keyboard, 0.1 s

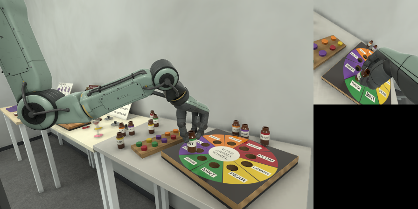R 101 268 571, -1 100 1, 80 0 60, 25, tips 19 32 149, 31 75 150, 8 77 150, -14 52 67. Base. Camera 384, -2 24 97, 100 8 0

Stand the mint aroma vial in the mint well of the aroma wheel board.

> d16 f1 s14 e2 x15
